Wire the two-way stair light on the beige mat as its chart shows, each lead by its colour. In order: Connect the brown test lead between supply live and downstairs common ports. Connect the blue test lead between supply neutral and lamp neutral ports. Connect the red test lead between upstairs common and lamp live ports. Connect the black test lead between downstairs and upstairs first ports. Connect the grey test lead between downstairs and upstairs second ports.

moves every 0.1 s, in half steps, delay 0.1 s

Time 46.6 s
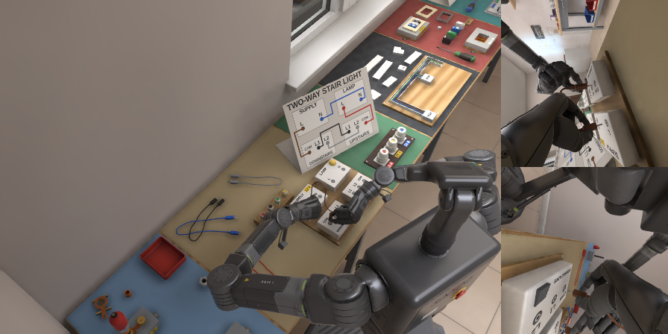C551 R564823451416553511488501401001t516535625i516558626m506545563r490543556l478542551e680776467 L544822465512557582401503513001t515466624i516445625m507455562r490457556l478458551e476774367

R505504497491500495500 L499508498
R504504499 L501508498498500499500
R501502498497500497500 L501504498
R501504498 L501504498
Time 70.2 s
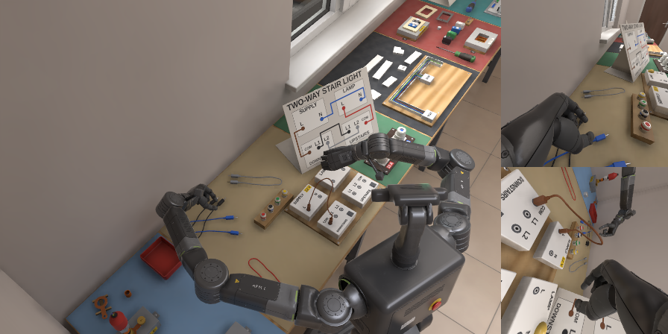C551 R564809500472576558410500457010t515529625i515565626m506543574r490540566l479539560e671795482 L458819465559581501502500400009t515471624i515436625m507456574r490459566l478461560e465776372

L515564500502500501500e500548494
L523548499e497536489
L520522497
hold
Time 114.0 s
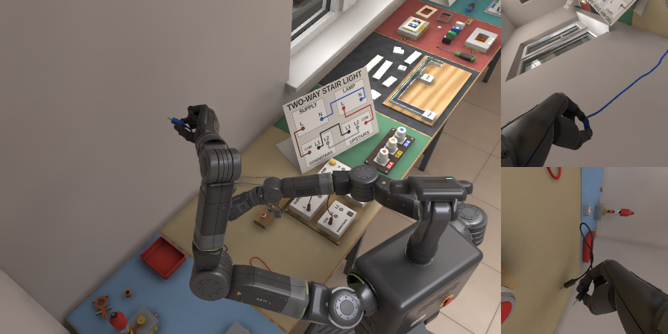C551 R465828465435558549439500420000t504545621i524554624m507545563r490543556l478542551e586783457 L453682430417526549449500414000t514463624i516441626m507455562r490457556l478458551e470736359

hold
hold
hold
R504496499 L506496500
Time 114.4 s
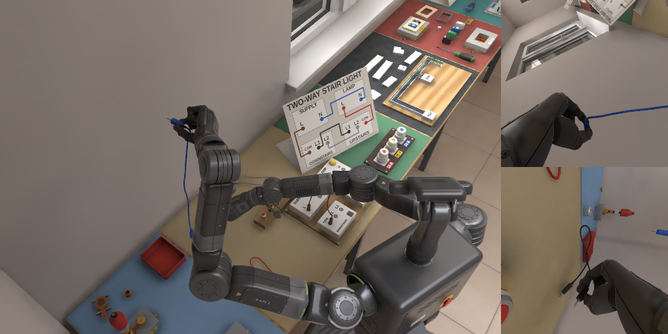C551 R465828465435558549439500420000t504545621i523553624m507545563r490543556l478542551e586783457 L453682430417526549449500414000t514463624i516441626m507455562r490457556l478458551e470736359

R504494499
hold
hold
hold
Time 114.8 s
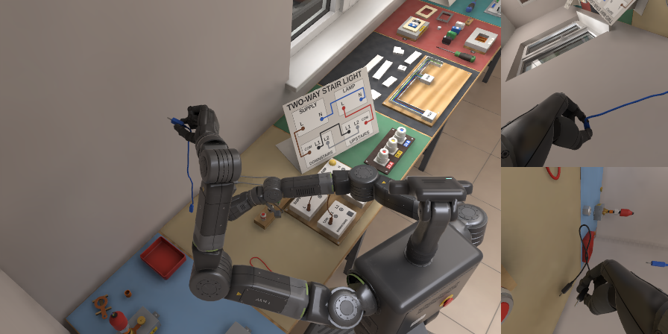C551 R465827465435558549439500420000t504546621i523552624m507545563r490543556l478542551e586783458 L453682430417526549449500414000t514463624i516441626m507455562r490457556l478458551e470736359

hold
hold
hold
hold
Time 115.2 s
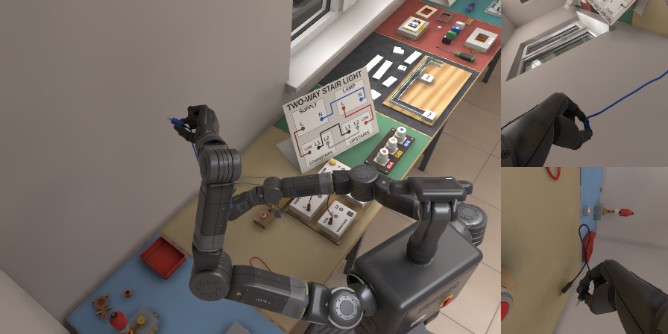C551 R465827465435558549439500420000t503548620i523551624m507545563r490543556l478542551e586783458 L453682430417526549449500414000t514463624i516441626m507455562r490457556l478458551e470736359

hold
hold
hold
hold
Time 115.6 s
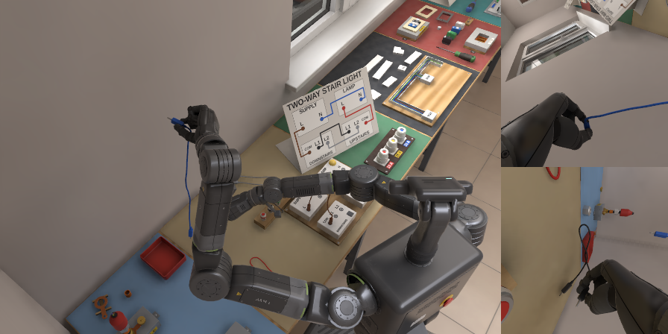C551 R465827465435558549439500420000t503548620i523551624m507545563r490543556l478542551e586783458 L453682430417526549449500414000t514463624i516441626m507455562r490457556l478458551e470736359

hold
hold
hold
hold
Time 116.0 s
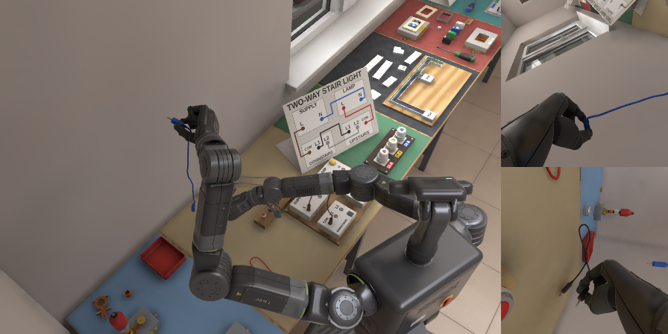C551 R465827465435558549439500420000t503548620i523551624m507545563r490543556l478542551e586783458 L453682430417526549449500414000t514463624i516441626m507455562r490457556l478458551e470736359

hold
hold
hold
hold
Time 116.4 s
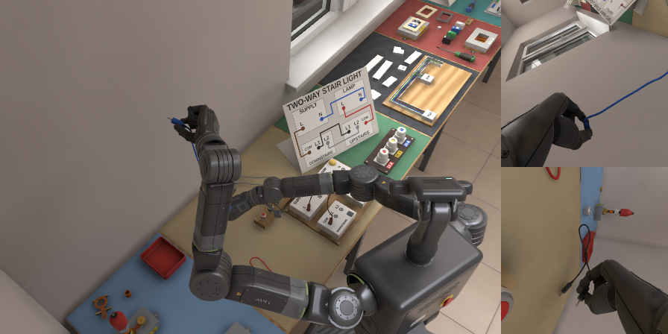C551 R465827465435558549439500420000t503548620i523551624m507545563r490543556l478542551e586783458 L453682430417526549449500414000t514463624i516441626m507455562r490457556l478458551e470736359

hold
hold
hold
hold
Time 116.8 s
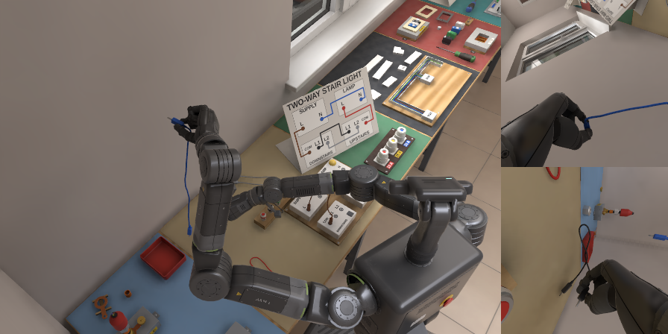C551 R465827465435558549439500420000t503548620i523551624m507545563r490543556l478542551e586783458 L453682430417526549449500414000t514463624i516441626m507455562r490457556l478458551e470736359

hold
Lt500491497i502511496
hold
hold
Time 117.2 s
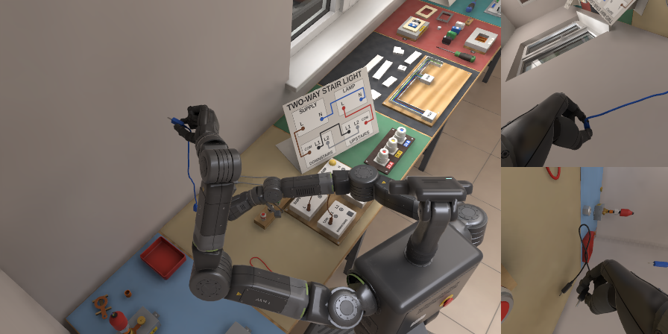C551 R465827465435558549439500420000t503548620i523551624m507545563r490543556l478542551e586783458 L453682430417526549449500414000t514463624i516441626m507455562r490457556l478458551e470736359

hold
hold
hold
hold
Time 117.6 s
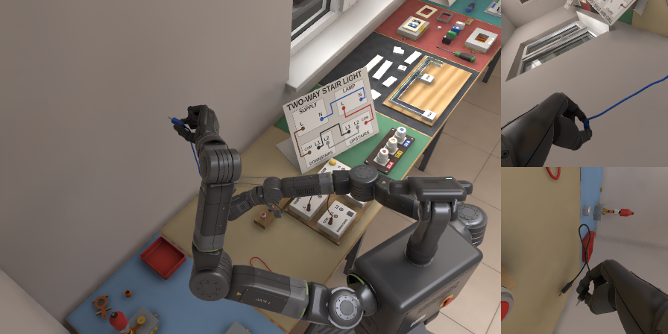C551 R465827465435558549439500420000t503548620i523551624m507545563r490543556l478542551e586783458 L453682430417526549449500414000t514464624i516442625m507455562r490457556l478458551e470736359

hold
hold
hold
hold
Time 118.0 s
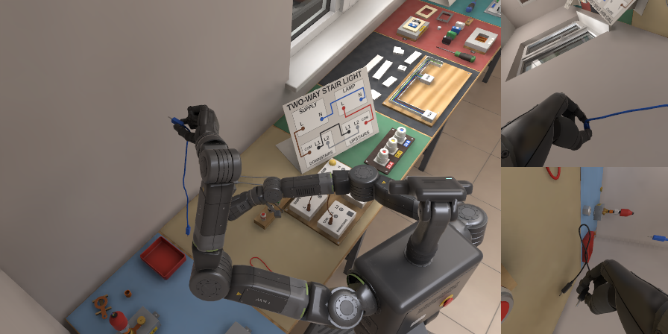C551 R465827465435558549439500420000t503548620i523551624m507545563r490543556l478542551e586783458 L453682430417526549449500414000t513464624i516442625m507455562r490457556l478458551e470736359

hold
hold
hold
Lt502490497i501509497
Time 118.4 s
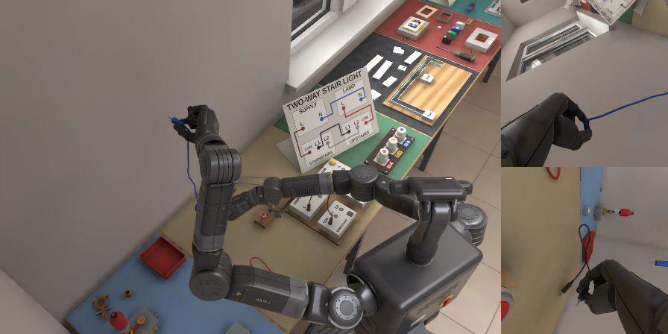C551 R465827465435558549439500420000t503548620i523551624m507545563r490543556l478542551e586783458 L453682430417526549449500414000t513464624i516442625m507455562r490457556l478458551e470736359

hold
hold
hold
hold
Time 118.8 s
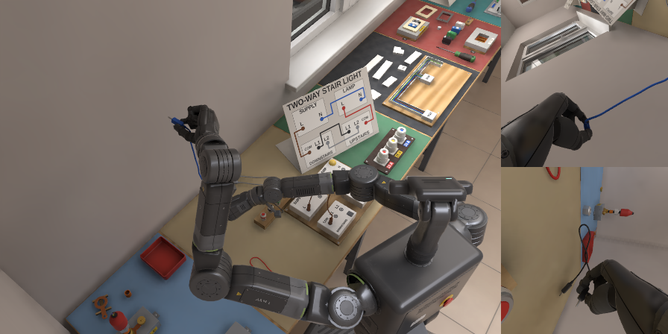C551 R465827465435558549439500420000t503548620i523551624m507545563r490543556l478542551e586783458 L453682430417526549449500414000t514464624i516442625m507455562r490457556l478458551e470736359

hold
hold
hold
hold
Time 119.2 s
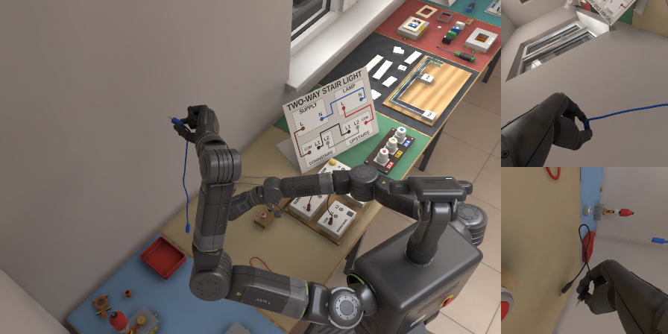C551 R465827465435558549439500420000t503548620i523551624m507545563r490543556l478542551e586783458 L453682430417526549449500414000t514464624i516442625m507455562r490457556l478458551e470736359

hold
hold
hold
hold
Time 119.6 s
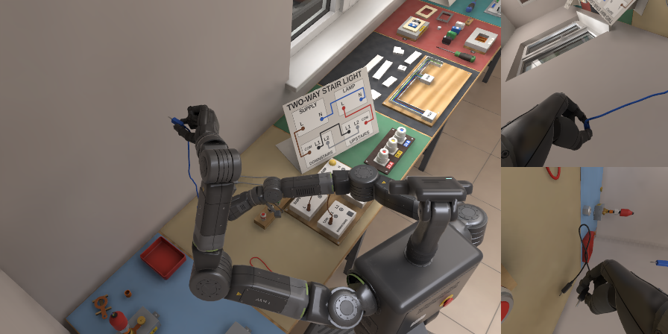C551 R465827465435558549439500420000t503548620i523551624m507545563r490543556l478542551e586783458 L453682430417526549449500414000t514464624i516442625m507455562r490457556l478458551e470736359

hold
hold
hold
hold
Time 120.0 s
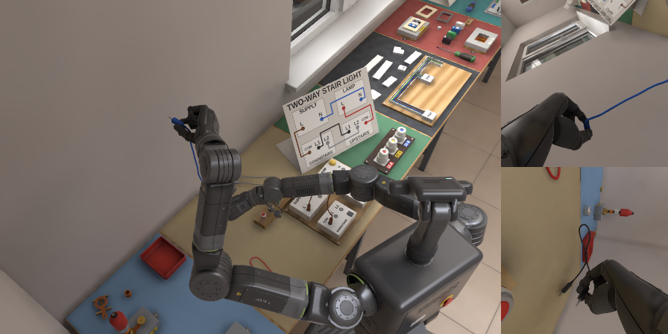C551 R465827465435558549439500420000t503548620i523551624m507545563r490543556l478542551e586783458 L453682430417526549449500414000t514464624i516442625m507455562r490457556l478458551e470736359

hold
hold
hold
hold
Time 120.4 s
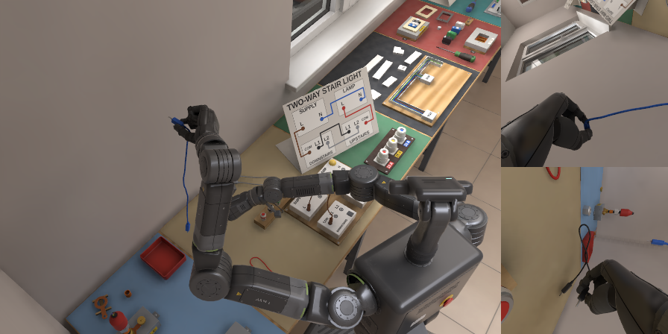C551 R465827465435558549439500420000t503548620i523551624m507545563r490543556l478542551e586783458 L453682430417526549449500414000t514464624i516442625m507455562r490457556l478458551e470736359

hold
hold
hold
hold
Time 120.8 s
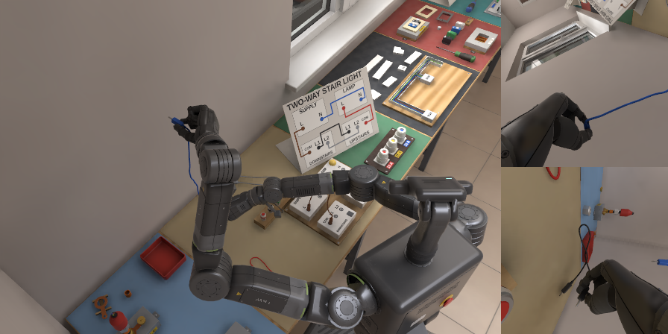C551 R465827465435558549439500420000t503548620i523551624m507545563r490543556l478542551e586783458 L453682430417526549449500414000t514464624i516442625m507455562r490457556l478458551e470736359

hold
hold
hold
hold
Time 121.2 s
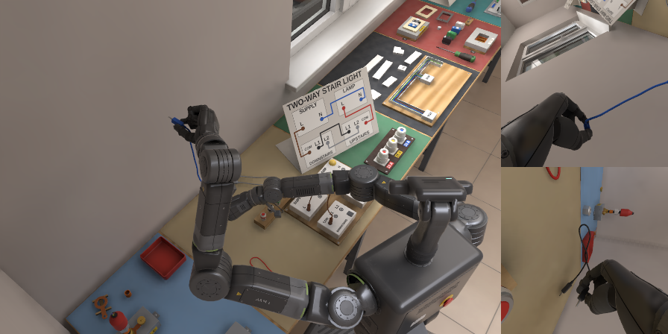C551 R465827465435558549439500420000t503548620i523551624m507545563r490543556l478542551e586783458 L453682430417526549449500414000t514464624i516442625m507455562r490457556l478458551e470736359

hold
hold
hold
hold
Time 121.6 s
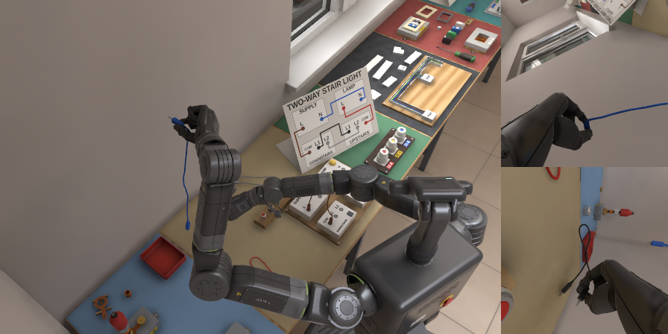C551 R465827465435558549439500420000t503548620i523551624m507545563r490543556l478542551e586783458 L453682430417526549449500414000t514464624i516442625m507455562r490457556l478458551e470736359

hold
hold
hold
hold
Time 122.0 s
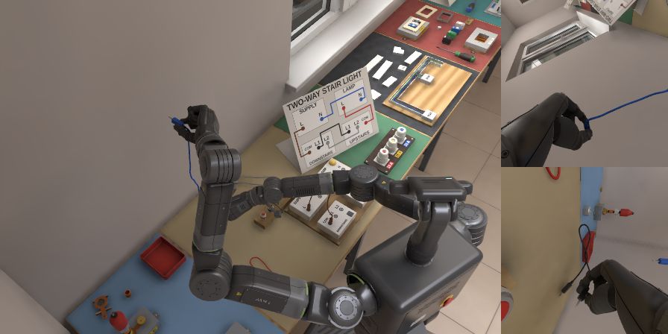C551 R465827465435558549439500420000t503548620i523551624m507545563r490543556l478542551e586783458 L453682430417526549449500414000t514464624i516442625m507455562r490457556l478458551e470736359

hold
hold
hold
hold
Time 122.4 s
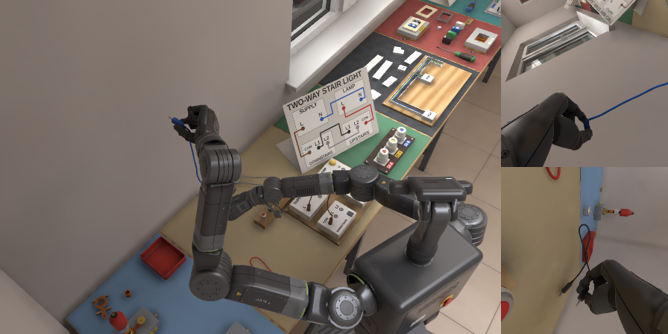C551 R465827465435558549439500420000t503548620i523551624m507545563r490543556l478542551e586783458 L453682430417526549449500414000t514464624i516442625m507455562r490457556l478458551e470736359

hold
hold
hold
hold
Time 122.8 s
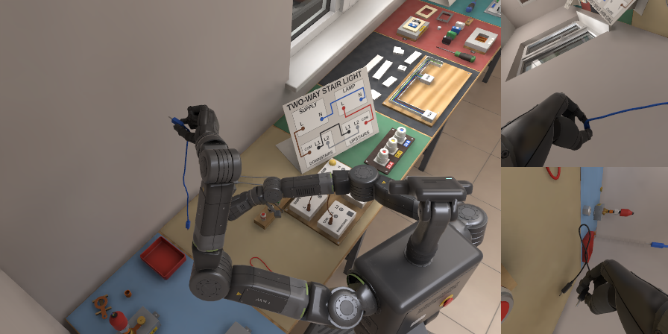C551 R465827465435558549439500420000t503548620i523551624m507545563r490543556l478542551e586783458 L453682430417526549449500414000t514464624i516442625m507455562r490457556l478458551e470736359

hold
hold
hold
hold
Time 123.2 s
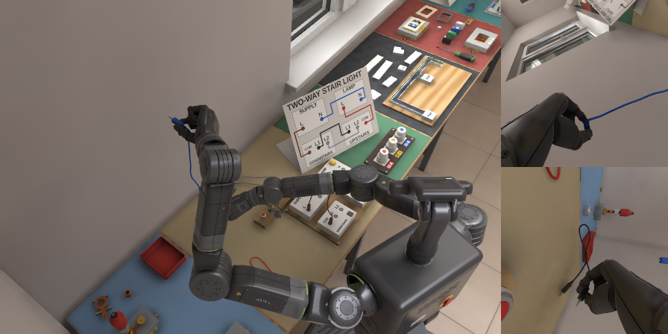C551 R465827465435558549439500420000t503548620i523551624m507545563r490543556l478542551e586783458 L453682430417526549449500414000t514464624i516442625m507455562r490457556l478458551e470736359

hold
hold
hold
hold
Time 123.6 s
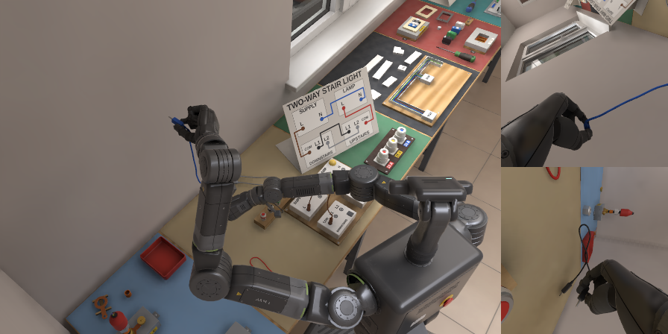C551 R465827465435558549439500420000t503548620i523551624m507545563r490543556l478542551e586783458 L453682430417526549449500414000t514464624i516442625m507455562r490457556l478458551e470736359

hold
hold
hold
hold
